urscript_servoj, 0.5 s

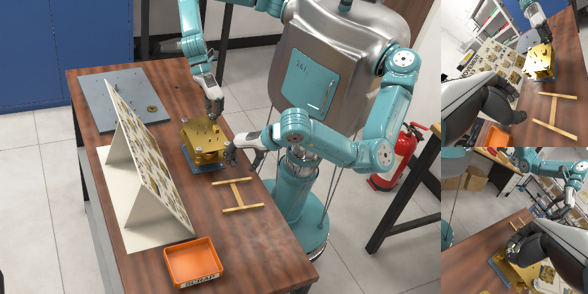R joints 106 52 -115 110 115 -38 -40, 433 -138 972, 1 4 -100, 14 99 4, 8, tips 15 35 124, 25 57 125, 6 58 125. L joints 65 25 -38 84 71 -87 -26, 558 123 1031, 0 0 -100, -42 91 0, 33, tips 16 -23 124, 21 -71 126, 4 -71 126. Torso joints 328. Base. Camera 1267 646 1892, -55 -48 -68, -73 67 12
servoj([1.8456, 0.8992, -2.0026, 1.9283, 2.0010, -0.6545, -0.6919]) # right
rq_move(233) # right
set_thumb([0.015, 0.035, 0.124]) # right
set_index([0.025, 0.057, 0.125]) # right
set_middle([0.006, 0.058, 0.125]) # right
servoj([1.1431, 0.4341, -0.6577, 1.4594, 1.2358, -1.5134, -0.4463]) # left
rq_move(166) # left
set_thumb([0.016, -0.023, 0.124]) # left
set_index([0.021, -0.071, 0.126]) # left
set_middle([0.004, -0.071, 0.126]) # left
set_torso([0.328])
set_base([0.000, 0.000, 0.0000])

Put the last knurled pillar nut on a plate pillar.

servoj([1.9134, 0.9519, -2.0870, 2.1915, 1.1121, -0.5942, 0.5748]) # right
rq_move(255) # right
set_thumb([0.017, 0.052, 0.118]) # right
set_index([0.023, 0.049, 0.122]) # right
set_middle([0.006, 0.049, 0.120]) # right
servoj([1.1465, 0.4352, -0.6566, 1.4642, 1.2367, -1.5174, -0.4420]) # left
rq_move(165) # left
set_thumb([0.015, -0.022, 0.125]) # left
set_torso([0.327])
